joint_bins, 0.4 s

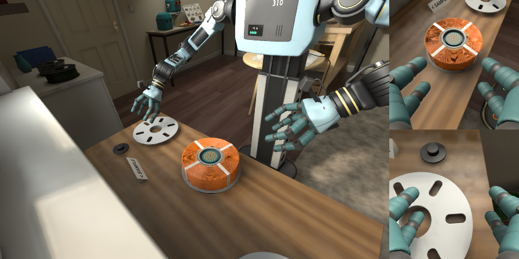R joints 14 51 -29 108 20 -55 130, 570 -323 72, 73 -2 -68, 1 -100 3, 85, tips 19 -51 131, 19 51 131, -19 51 131, -19 -50 131. L joints 24 83 -39 114 -59 40 -146, 471 212 180, 37 -69 -62, -87 -48 1, 66, tips 18 41 131, 19 -41 131, -19 -41 131, -19 41 131. Torso joints 716. Camera 847 344 478, -52 -61 -60, -71 70 -9

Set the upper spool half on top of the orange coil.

123 119 125 115 117 139 128 195 128 128 128 128 128 128 128 128 128 128 128 128 128 128 128 128 128 128 128 151 128 128 128 128 128 128 128 128 128 128 128 128 128
